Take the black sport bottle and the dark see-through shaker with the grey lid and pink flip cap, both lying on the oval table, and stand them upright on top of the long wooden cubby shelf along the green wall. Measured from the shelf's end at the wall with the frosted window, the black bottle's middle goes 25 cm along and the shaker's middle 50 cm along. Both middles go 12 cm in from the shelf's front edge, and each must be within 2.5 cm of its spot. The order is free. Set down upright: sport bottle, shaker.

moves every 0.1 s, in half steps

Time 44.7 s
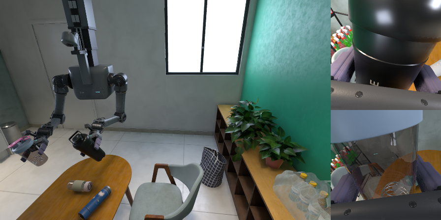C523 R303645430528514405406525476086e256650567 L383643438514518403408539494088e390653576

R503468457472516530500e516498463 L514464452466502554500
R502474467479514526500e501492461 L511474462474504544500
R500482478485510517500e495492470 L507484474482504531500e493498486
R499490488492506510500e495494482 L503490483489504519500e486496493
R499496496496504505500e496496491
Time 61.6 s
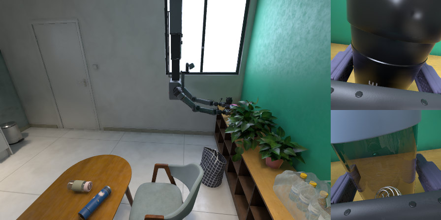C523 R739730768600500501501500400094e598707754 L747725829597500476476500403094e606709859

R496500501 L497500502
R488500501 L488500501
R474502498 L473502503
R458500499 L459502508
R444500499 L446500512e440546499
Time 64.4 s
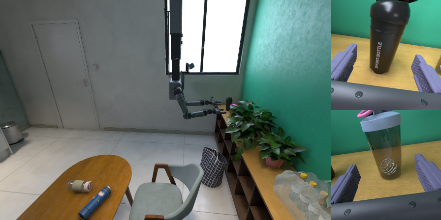C523 R704726768600500501501500400094e567725733 L713722837597500476476500403094e571731865

done
